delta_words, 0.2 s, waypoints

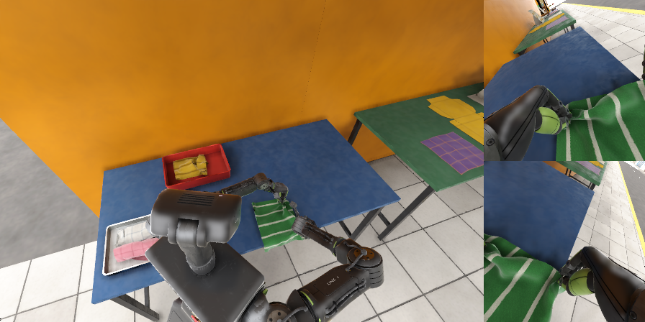R 276 1082 506, -23 96 15, 93 17 31, 0, tips 16 42 124, 23 51 126, 5 47 125, -13 47 122, -27 49 110. L 200 1084 678, 12 98 -18, -87 2 -50, 0, tips 13 -41 124, 21 -48 125, 4 -50 127, -13 -47 122, -27 -49 109. Base. Camera 1909, -1 74 67, 100 2 0

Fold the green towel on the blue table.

R right 0 tipaway 0 open 1t503529485i496481491m500492495r500500500l500500500 L right 0 tipaway 0t506471486i498516493m502511494r500499500l500499500 B500500500
